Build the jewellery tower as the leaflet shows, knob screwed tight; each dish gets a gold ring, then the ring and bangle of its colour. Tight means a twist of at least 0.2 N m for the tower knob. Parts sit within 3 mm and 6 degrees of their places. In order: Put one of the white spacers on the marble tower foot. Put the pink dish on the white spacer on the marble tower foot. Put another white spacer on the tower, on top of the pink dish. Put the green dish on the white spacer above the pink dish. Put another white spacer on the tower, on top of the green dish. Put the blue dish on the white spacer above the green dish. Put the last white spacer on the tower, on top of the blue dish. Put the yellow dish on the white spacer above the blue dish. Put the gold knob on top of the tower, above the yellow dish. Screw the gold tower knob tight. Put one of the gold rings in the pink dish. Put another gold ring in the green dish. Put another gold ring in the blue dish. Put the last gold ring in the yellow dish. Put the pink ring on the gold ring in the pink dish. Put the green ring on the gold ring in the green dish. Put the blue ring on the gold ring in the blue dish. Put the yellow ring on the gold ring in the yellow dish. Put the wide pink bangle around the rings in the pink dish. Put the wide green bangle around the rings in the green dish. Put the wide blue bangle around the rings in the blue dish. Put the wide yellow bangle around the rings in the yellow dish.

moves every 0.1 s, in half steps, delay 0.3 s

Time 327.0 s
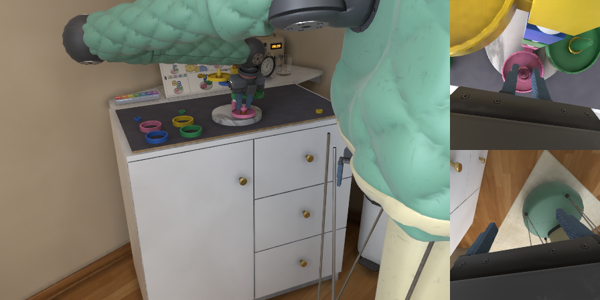C525 R600671534492598484590500456110e727600520 L510618585488594532593500536025e417541495

hold
L503494492
L503486485502502501507
L495472475500510500500
L483464468498522499500
L458458461497538501500e459456435
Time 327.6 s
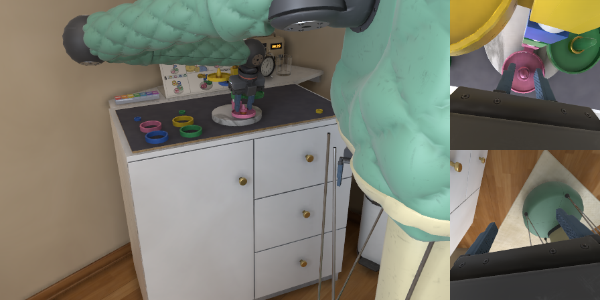C525 R600671534492598484590500456110e727600520 L510618584488594531593500536036e416541495

L434456462496552500500e453444415
L414464475491560499500
L399476494488564500500
L394492517484562502500
L392500535482560505500
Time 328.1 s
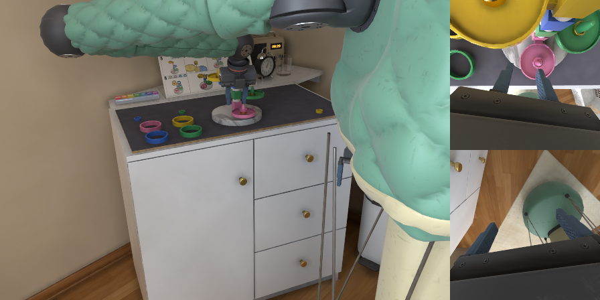C525 R600671534492598484590500456110e727600520 L502609576496595532599500512043e408533481

L392504545480558509500
L396508547479554510500e508488532
L405512555484546511500e515492550
L422520566486536510500
L443534580489522510500
